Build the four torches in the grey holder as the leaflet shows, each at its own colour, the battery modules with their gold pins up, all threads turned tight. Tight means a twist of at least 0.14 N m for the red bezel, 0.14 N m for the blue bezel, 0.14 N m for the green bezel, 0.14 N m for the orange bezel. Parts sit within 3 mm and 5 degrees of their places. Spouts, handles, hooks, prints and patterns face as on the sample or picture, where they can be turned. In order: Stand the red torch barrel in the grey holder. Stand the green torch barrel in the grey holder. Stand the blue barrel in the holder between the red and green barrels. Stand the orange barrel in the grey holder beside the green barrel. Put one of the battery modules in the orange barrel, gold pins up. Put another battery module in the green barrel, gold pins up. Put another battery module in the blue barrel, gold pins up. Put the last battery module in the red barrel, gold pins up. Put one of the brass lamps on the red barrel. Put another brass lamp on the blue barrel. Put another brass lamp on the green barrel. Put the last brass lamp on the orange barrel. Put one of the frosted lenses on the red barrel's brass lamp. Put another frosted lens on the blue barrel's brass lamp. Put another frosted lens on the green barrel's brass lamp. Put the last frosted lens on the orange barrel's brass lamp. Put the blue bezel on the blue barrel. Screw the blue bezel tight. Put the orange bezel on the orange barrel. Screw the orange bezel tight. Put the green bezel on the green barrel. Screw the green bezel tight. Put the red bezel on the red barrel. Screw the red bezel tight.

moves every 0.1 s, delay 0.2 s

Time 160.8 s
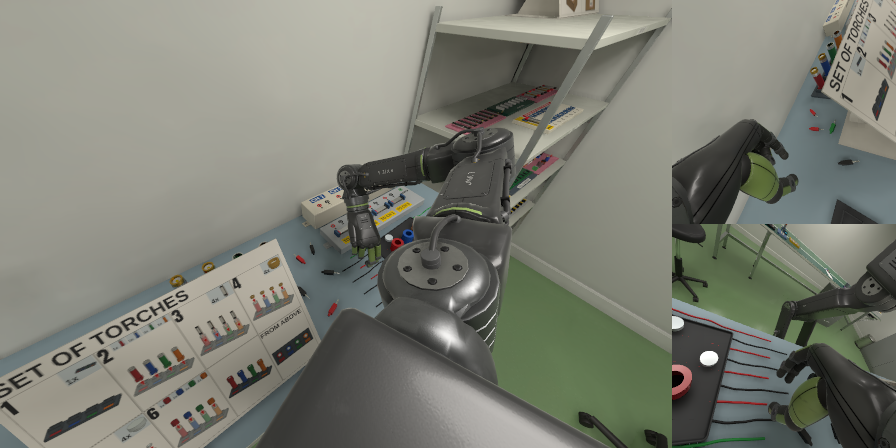C545 R524638362500600501533501406035t515522624i524572625m506571625r490540566l479539559e564555347 L359598258500600500497500400013t515473624i515434625m507456574r490460566l479461560e389548166 E441544

R559504515500465500500
R560499519500465500500
R558495523500468500500
R556493526501471500500e518489482
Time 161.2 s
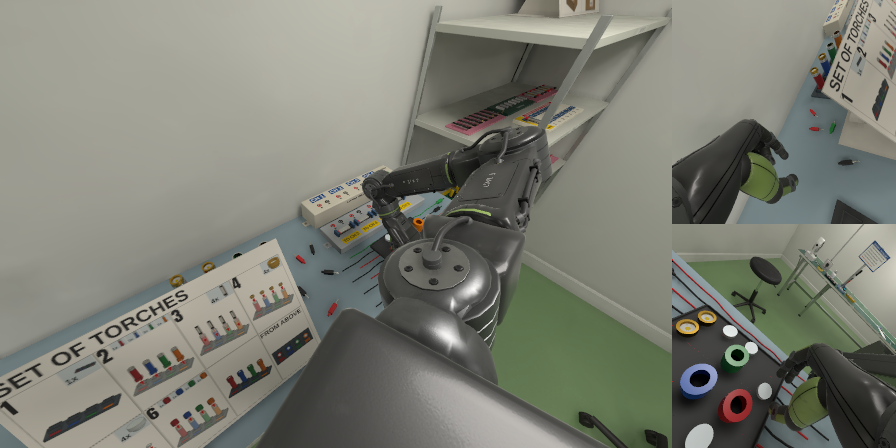C545 R551641368500600500576500435035t515522624i524572625m506571625r490540566l479539559e572552341 L359598258500600500497500400013t515473624i515434625m507456574r490460566l479461560e389548166 E441544

R555492529501474500500e516490483
R552493530500477500500e512492486
R547496529500480500500e506495493
R532503521501487500500e502500498
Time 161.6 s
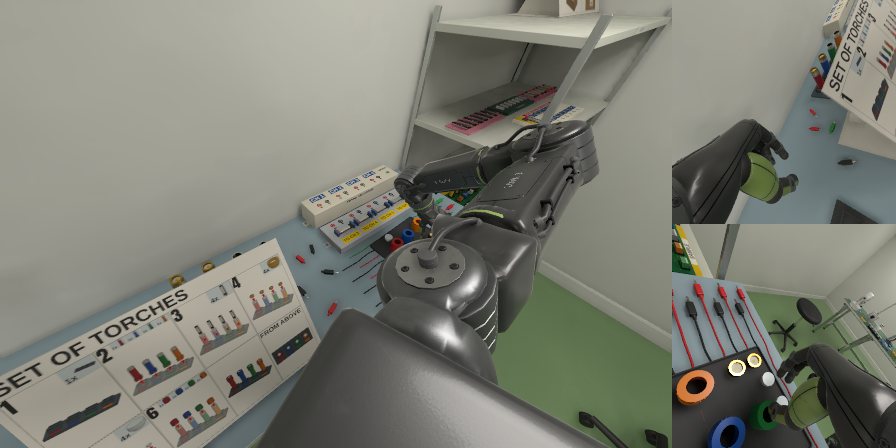C544 R576639380500600500596500472035t515522624i524572625m506571625r490540566l479539559e580547333 L359597258500600500497500400013t515473624i515434625m507456574r490460566l479461560e388548167 E441544

R517509512502493500500
R506508505
hold
hold
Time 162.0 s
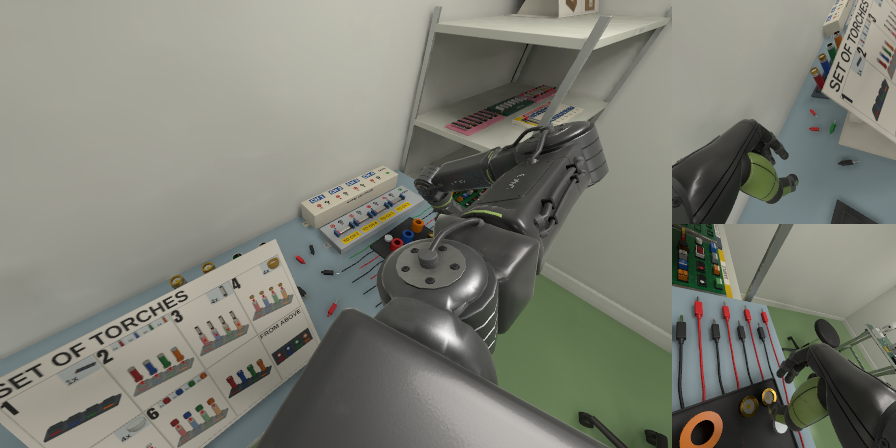C545 R588641387500600500599500490035t515522624i524572625m506571625r490540566l479539559e581546331 L359598258500600500497500400013t515473624i515434625m507456574r490460566l479461560e388548166 E441544

hold
hold
hold
R498509496
R497520494
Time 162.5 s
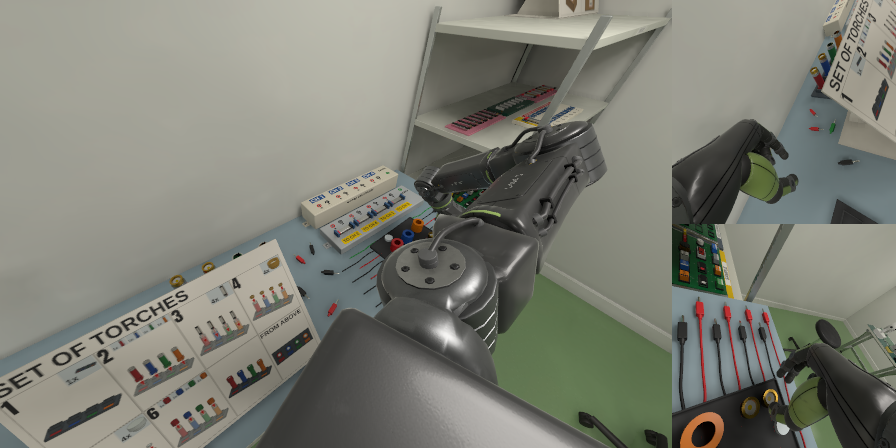C544 R588642388500600500599500489035t515522624i524572625m506571625r490540566l479539559e581547332 L359598258500600500497500400013t515473624i515434625m507456574r490460566l479461560e388548166 E441544

R498522495
R500517498
R501509499
hold
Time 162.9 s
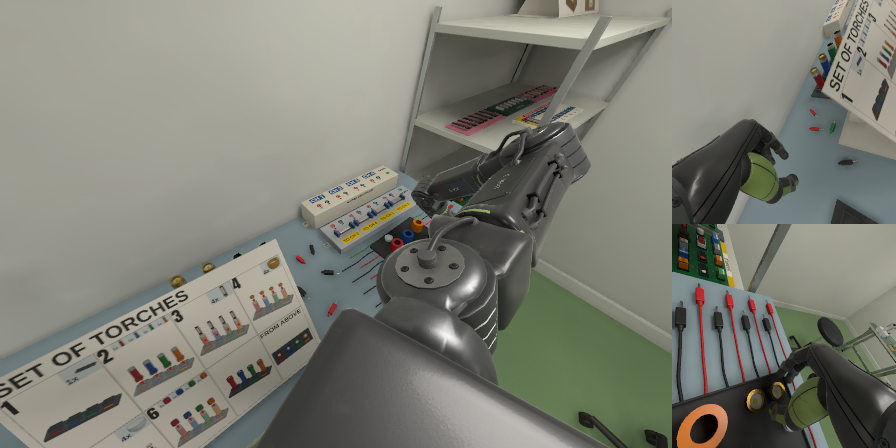C545 R587650386500600501599500490035t515522624i524572625m506571625r490540566l479539559e578548335 L359598258500600500497500400013t515473624i515434625m507456574r490460566l479461560e388548166 E441544

Rm500502501
Ri500503501
Rt500503500i500499501m500499501
R500500498t500509499i500498500m500498500r500500499
R500499498t501520495i500492498m500493498r500500497l500501498
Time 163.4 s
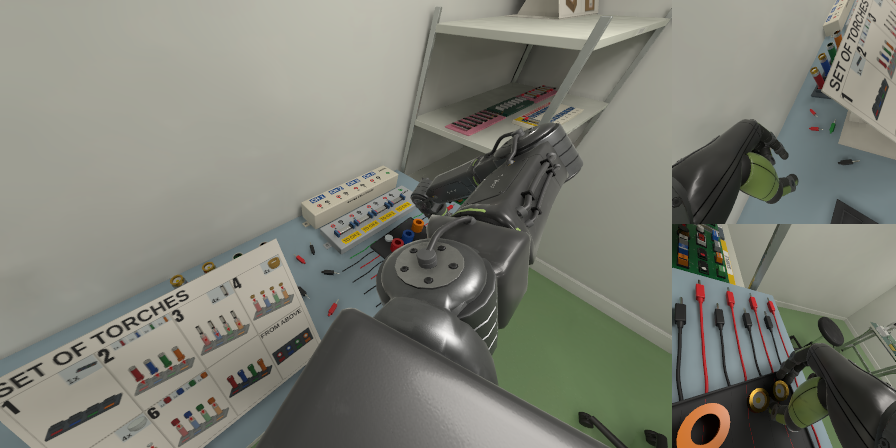C544 R587651387500600501599500489033t515522624i523570625m506570624r490540566l479539559e577549336 L359598258500600500497500400013t515473624i515434625m507456574r490460566l479461560e389548167 E441544

Rt502527491i499487496m499488496l501500497
Rt500495501i500501500m500501501r500500501l500500501
R500499499t500492502i500501501m500503502l500500502
R500500499t500492502i500501501l500500502
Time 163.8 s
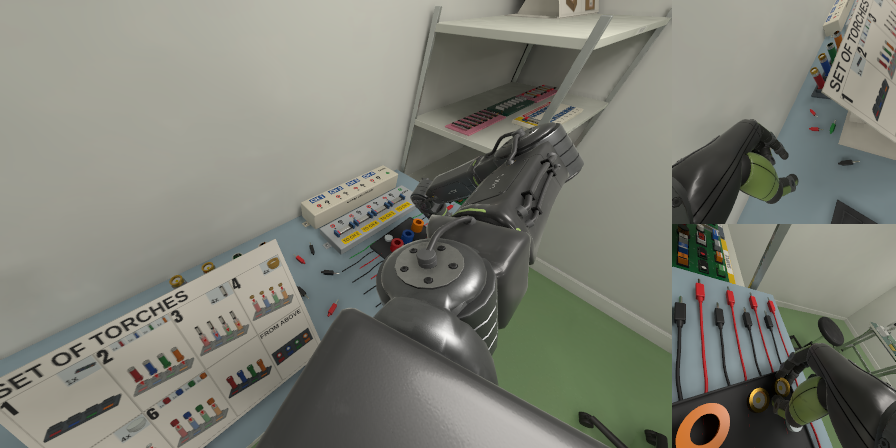C545 R587651386500600500599500490020t515531623i524567625m506566624r490540563l479539557e577549336 L359598258500600500497500400013t515473624i515434625m507456574r490460566l479461560e388548166 E441544

Rr500500501
Rt500500499m501503502
Rt500502500
Rt500502500i500501500
Rt500505500i500496500m500499501
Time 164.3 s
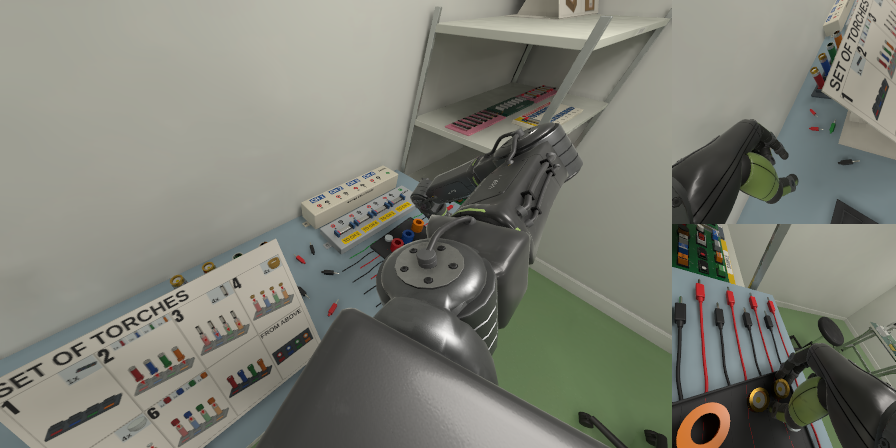C544 R587651386500600500599500489029t515523625i524568626m506567625r490540566l479539560e577549337 L359598258500600500497500400013t515473624i515434625m507456574r490460566l479461560e389548167 E441544

Rt501508498i500494499m500496499r500500499l500500499
Rt501517495i499490497m499491496r500500497l500500497
Rt502521494i498489497m499489496l501500497
R500498499t501515496i499492498m499493498r500500497
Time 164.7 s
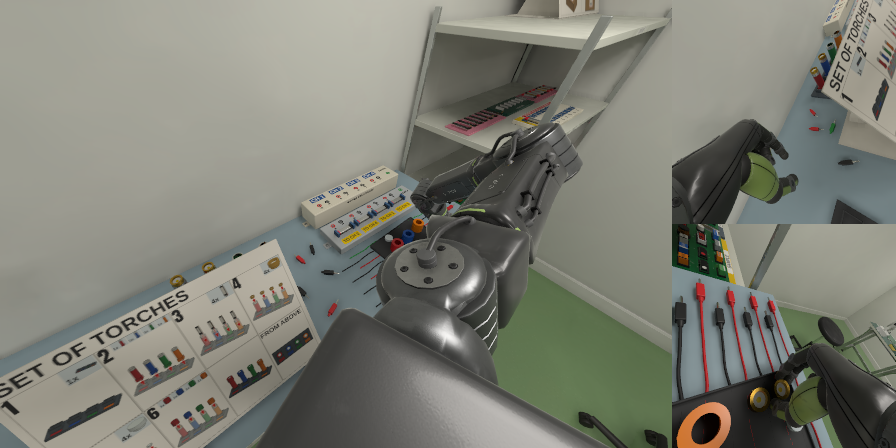C545 R587651386500600500599500489023t515527624i524566626m507566626r490540566l479539559e577549336 L359598258500600500497500400013t515473624i515434625m507456574r490460566l479461560e389548166 E441544

R500494499t501513496r500500497l501501497
R500489499t501508498i499495499m500496499r500500497
R501483498t500504499i499496499m501498499r500500497l500500498
R501481498r500501497l500500498
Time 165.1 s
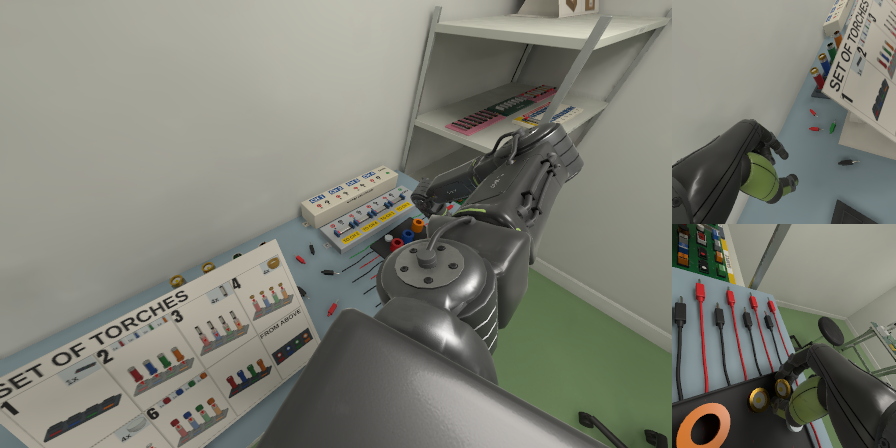C545 R587651386500600501599500490020t515529624i524565625m506564625r490540562l479539556e577549336 L359598258500600500497500400013t515473624i515434625m507456574r490460566l479461560e388548166 E441544

R500487498i499496499l500501498e506499494
R500495499
Rt501507498r499502499
Rl500501499
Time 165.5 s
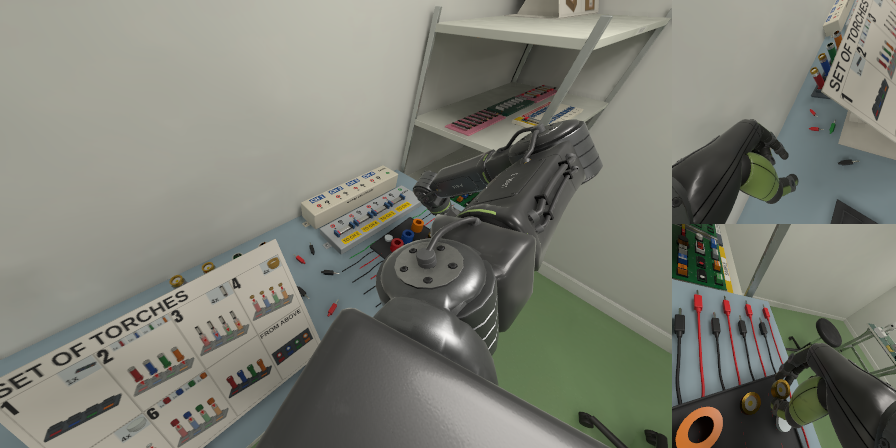C544 R587644386500600501599500489022t515528624i524565625m507565625r491541558l479540553e580547333 L359598258500600500497500400013t515473624i515434625m507456574r490460566l479461560e388548166 E441544

Rt501508498
Rt501509498i500495499m499496499r500501499
Rt501510498
R499498498i499494498
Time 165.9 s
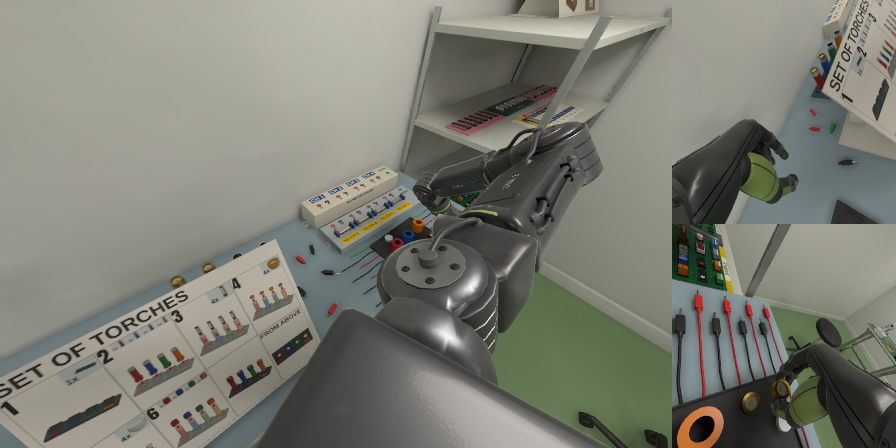C545 R587644386500600500599500489021t515528624i523565625m507565625r490542557l478541552e581547332 L359598258500600500497500400013t515473624i515434625m507456574r490460566l479461560e388548166 E441544

hold
Rt500508498
Ri499495499
Rt501507498
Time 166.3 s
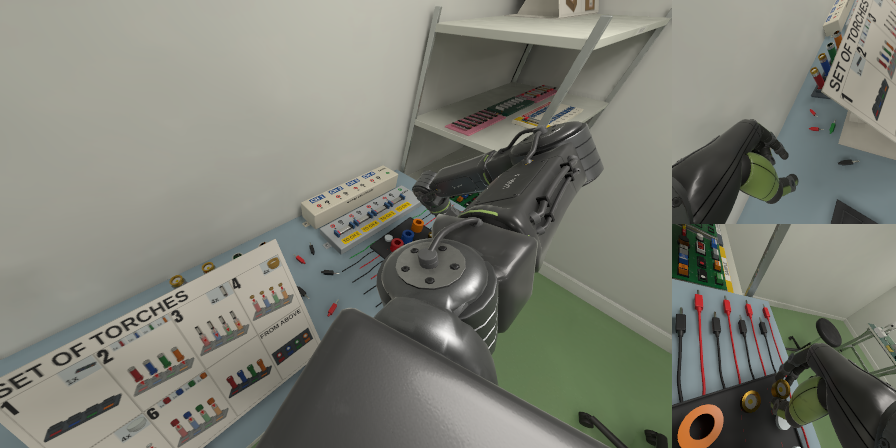C545 R587644386500600500599500490021t515528624i524565625m506565625r490543557l478542551e581547332 L359598258500600500497500400013t515473624i515434625m507456574r490460566l479461560e388548166 E441544

R497495498500499500500m501497499
R490488498500496500500i500496499
R477483496500491500500
R462481494500485500500
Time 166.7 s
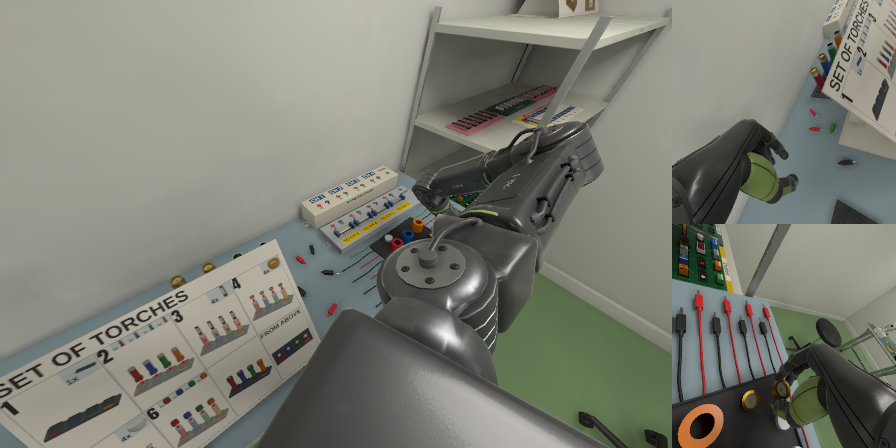C545 R586644386500600500600500490021t515528624i523564625m506564625r490543557l478542551e581547332 L359598258500600500497500400013t515473624i515434625m507456574r490460566l479461560e388548166 E441544

R451481493500480500500e502497497
R446481492500478500500t501509498i499495499e501501499
R444482491500477500500t501510498m499496499
R443484491500476501500t501512497i499494498m499495498
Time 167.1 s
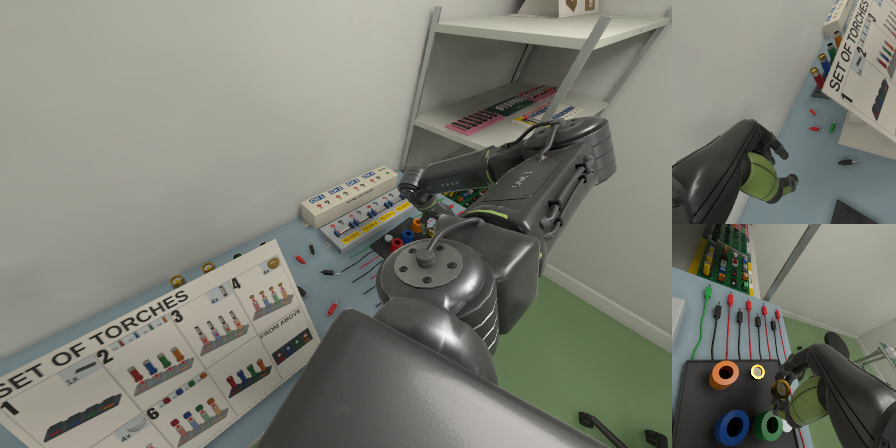C544 R571636384500600500599500511021t515528624i524564625m507564625r490543557l478542551e582544330 L359598258500600500497500400013t515473624i515434625m507456574r490460566l479461560e388548166 E441544

R444485490500477501500t501511497
R444485489500477500500t501508499i499495499m500497499
R444485489500478500500t501506499i499496499
R444485488500479500500
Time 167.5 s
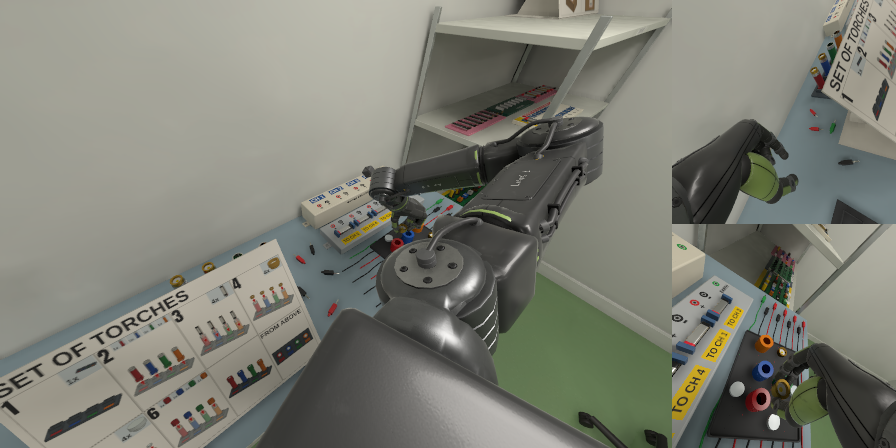C544 R546629381500600500589500545021t515529624i524564625m506564625r490543556l478542551e580545333 L359598258500600500497500400013t515473624i515434625m507456574r490460566l479461560e389548167 E441544

R444486488500481500500
R444487488500482501500t500505499i499497499m500498500r500500501l500500501
R443488488500483501500t500504499m500499500
R443488488500484500500r500499502l500499502
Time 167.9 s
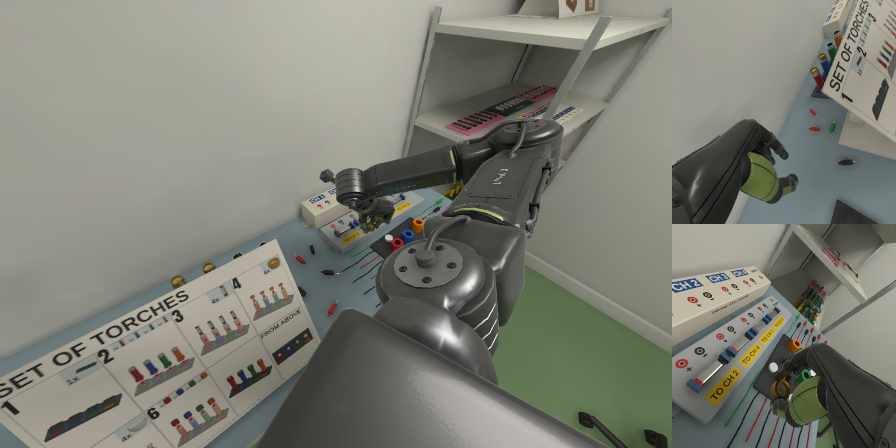C544 R520623376501600501570499571021t515528624i524564625m506564625r490543556l478542551e572549341 L359598258500600500497500400013t515473624i515434625m507456574r490460566l479461560e389548167 E441544

R444489487500483500500r500499502
R444491487500482501500
R444493486500480501500t501505499l501500501
R443494484500479500500t501506499e456510514
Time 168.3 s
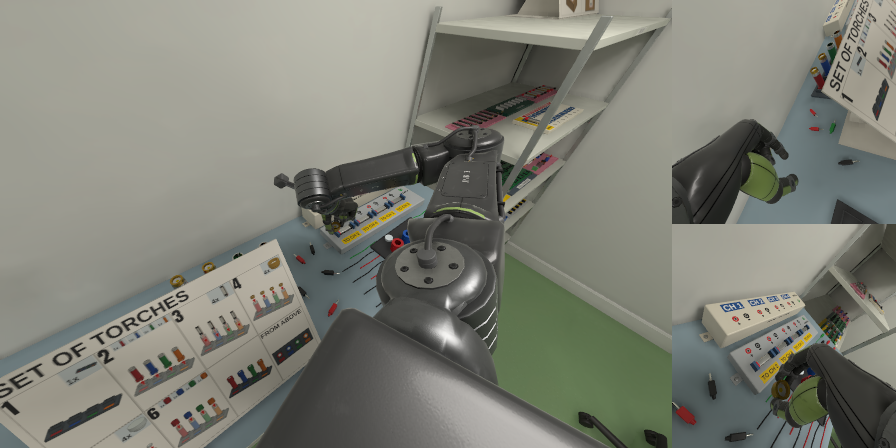C545 R495618371500600501549499587022t515527624i523565625m506565626r490542559l478541553e558556350 L359598258500600500497500400013t515473624i515434625m507456574r490460566l479461560e389548166 E441544

R443495483500479500500
R444496484500480500500m500498499
R444498482500483501500
R444500480500487501500
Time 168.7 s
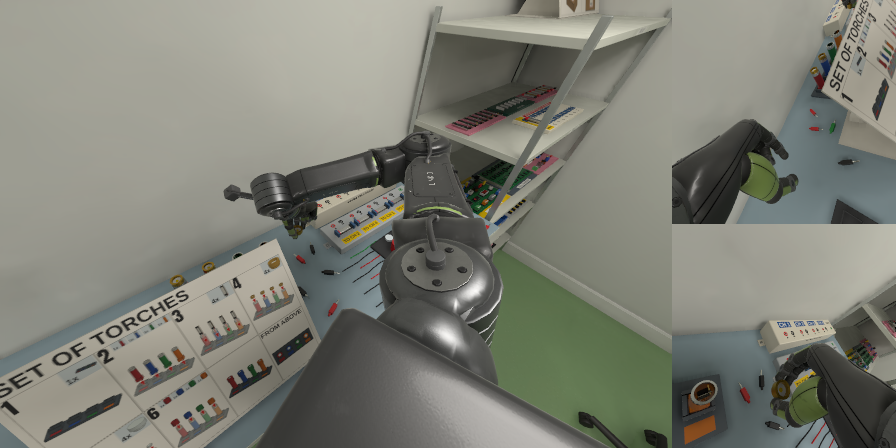C545 R469616365500600500520500598022t515528624i523565625m506565626r490542559l479541554e539561356 L359598258500600500497500400013t515473624i515434625m507456574r490460566l479461560e389548166 E441544

R447502480
R451504479500502500500
R461506482500507501500e449502491
R477509488500507501500e466495493
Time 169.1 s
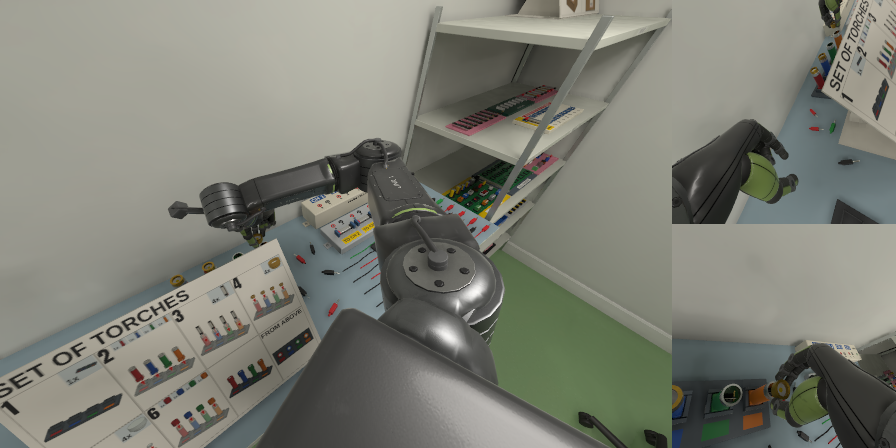C545 R445616357500600500501500600022t515528624i523565625m506565625r490542559l479541554e517565357 L359598258500600500497500400013t515473624i515434625m507456574r490460566l479461560e389548166 E441544

R490507494501505501500t500507498r500500499l500500499e482495496
R498503498t500506498
Rt500505499
Rt501506499i500496499
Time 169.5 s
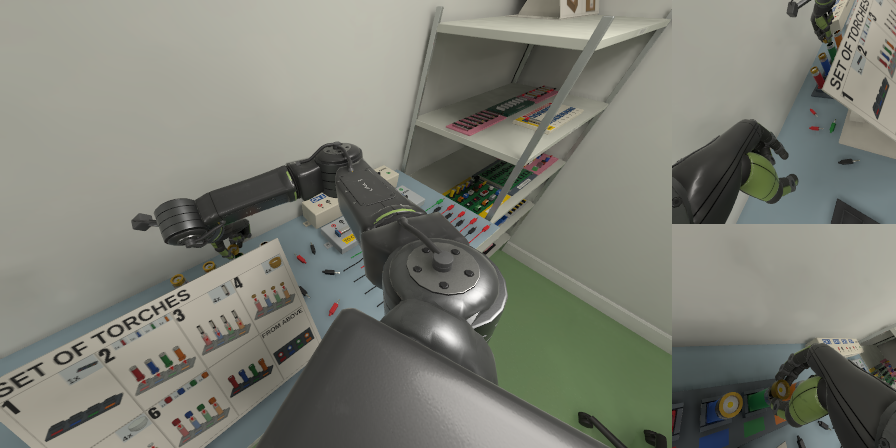C544 R433620351500600500510500599022t515528624i523565625m506565625r490542559l479541554e502565355 L360598258500600500497500400013t515473624i515434625m507456574r490460566l479461560e390548166 E441544

Rt501508499i499495499m500497499r500501499l500500499
R501499499t501508498r500501498l500501499
Rl500501499
R502499500t501506499i500496499
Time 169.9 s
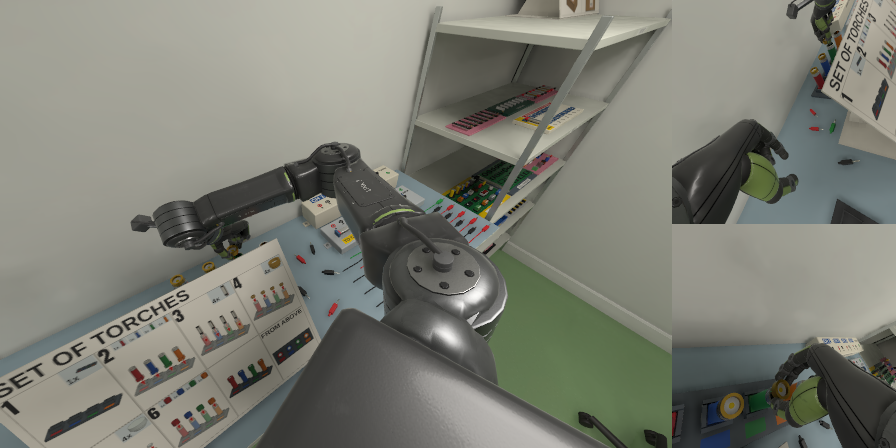C545 R432620352500600501511499599021t514528624i524565625m506565625r490542558l478541553e501565354 L360598258500600500497500400013t515473624i515434625m507456574r490460566l479461560e389548166 E441544

Rt501505499m500498499
Rr500500501l501499501
Ri499497499
Rt501505499r500499502
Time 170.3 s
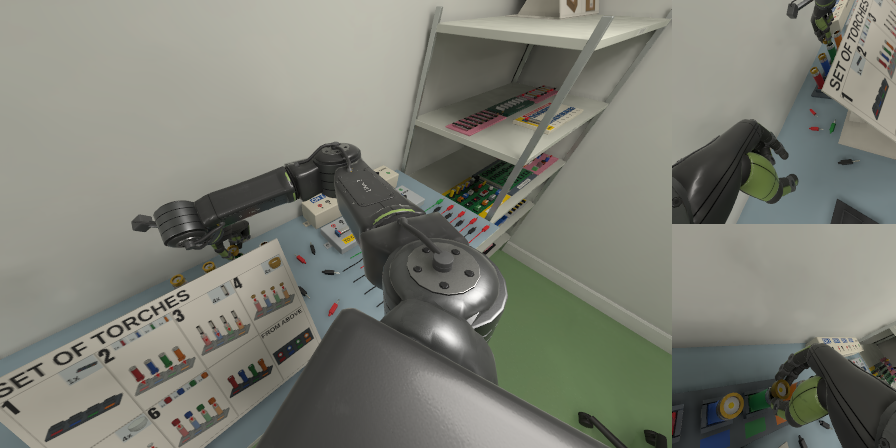C544 R433620352500600501511499599022t514528624i524565625m506565625r490543557l478542552e501565355 L360598258500600500497500400013t515473624i515434625m507456574r490460566l479461560e389548166 E441544

R502499499l500500501
R504503499
R507507499t500506499
R505509499i500496499
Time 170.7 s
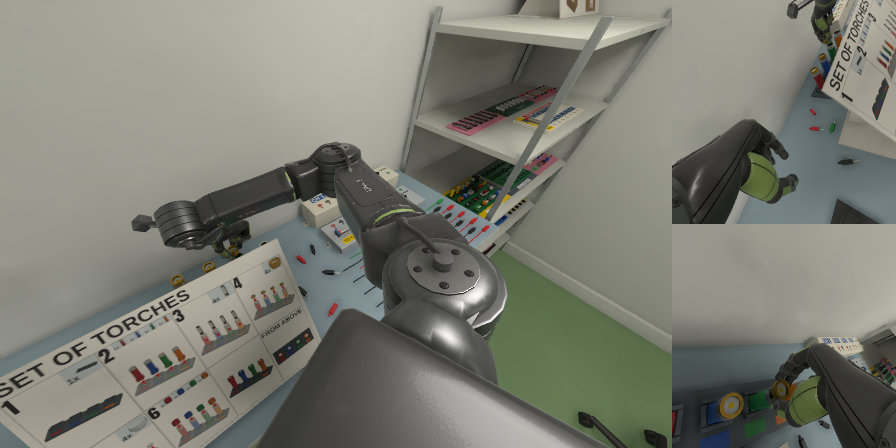C544 R433620352500600501511499599022t515528624i523565625m506565625r490542559l479541553e501565355 L360598258500600500497500400013t515473624i515434625m507456574r490460566l479461560e389548166 E441544

R502508499r500501499
R501505499l500500499
hold
Rt501504499i499497499m500499500l501500500
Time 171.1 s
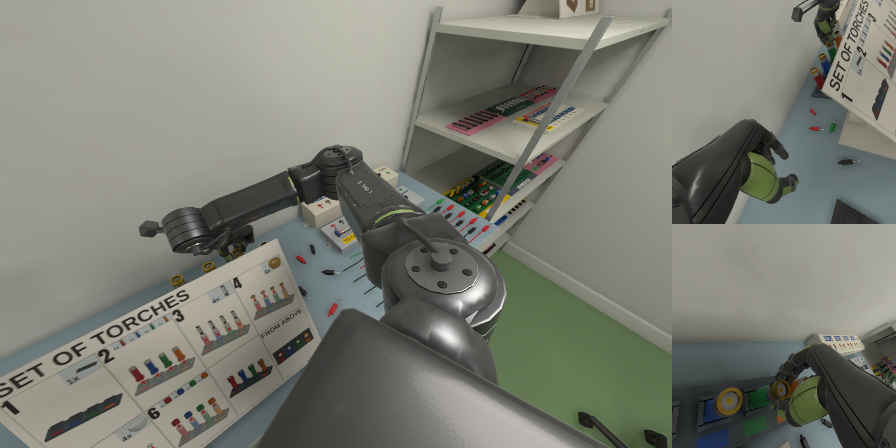C545 R434624351500600501511499599022t514528624i524565625m506565625r490542559l478541554e502566355 L360598258500600500497500400013t515473624i515434625m507456574r490460566l479461560e389548166 E441544

Rr500499501l501500501
Rt501503499i499498500l500500501
Rt500501500i500499500m500499500r499500500
Rt500499500i500501500m500501500r500501499l500500499
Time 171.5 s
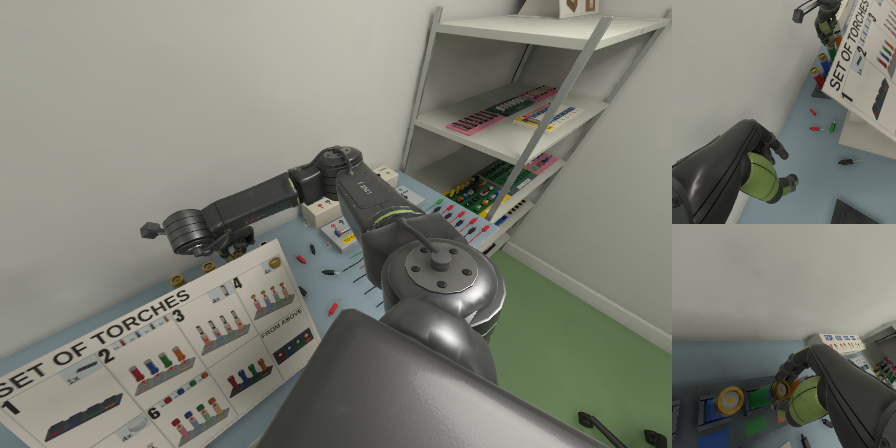C544 R434625351500600501511499599022t514528624i524565625m506565625r490542559l479541553e502567355 L360598258500600500497500400013t515473624i515434625m507456574r490460566l479461560e389548166 E441544

Rt500497500i500503500m500503500l500500499
R501497500t500496500i500505500m500505500
R502489500500499500500t500496500
R506481502500496500500t500498500r500498503l500500502
